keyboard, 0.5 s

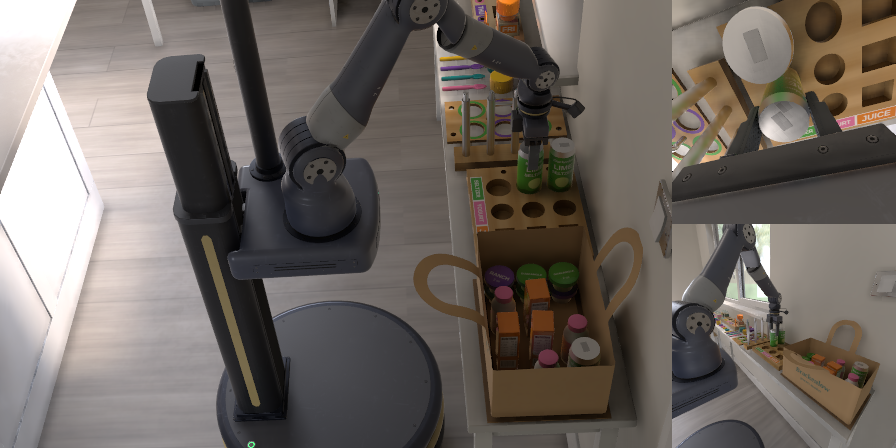R 274 1350 1473, -1 100 -1, -2 -1 -100, 52. Base. Camera 1468, -8 72 69, 99 11 0

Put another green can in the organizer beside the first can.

> f1 z15
